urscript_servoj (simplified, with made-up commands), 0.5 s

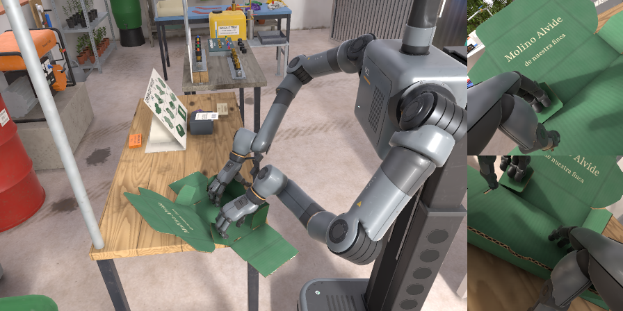R joints 44 56 -85 98 42 -27 39, 518 -143 817, -15 2 -99, 81 58 -11, 96, tips 17 -31 112, 31 123 112, 6 124 113, -20 124 110. L joints 30 31 -75 96 -6 -81 113, 518 51 849, 15 -7 -99, -88 -47 -10, 41, tips 17 -18 123, 26 -76 125, 6 -76 125, -15 -76 121. Torso joints 772. Base. Camera 451 849 1655, 5 -83 -55, -100 -4 -3
right: servoj([0.7637, 0.9833, -1.4776, 1.7082, 0.7404, -0.4790, 0.6847])
right: rq_move(0)
right: set_thumb([0.017, -0.031, 0.112])
right: set_index([0.031, 0.123, 0.112])
right: set_middle([0.006, 0.124, 0.113])
right: set_ring([-0.020, 0.124, 0.110])
left: servoj([0.5291, 0.5371, -1.3086, 1.6807, -0.1099, -1.4080, 1.9706])
left: rq_move(145)
left: set_thumb([0.017, -0.018, 0.123])
left: set_index([0.026, -0.076, 0.125])
left: set_middle([0.006, -0.076, 0.125])
left: set_ring([-0.015, -0.076, 0.121])
set_torso([0.772])
set_base([0.000, 0.000, 0.0000])

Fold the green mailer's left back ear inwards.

right: servoj([0.7859, 0.9701, -1.5062, 1.6904, 0.8007, -0.4997, 0.6613])
right: set_thumb([0.017, -0.030, 0.112])
right: set_middle([0.006, 0.112, 0.118])
left: servoj([0.4654, 0.8218, -1.3091, 2.0366, -0.1312, -1.2609, 1.9078])
left: rq_move(146)
set_base([0.000, 0.000, 0.0001])
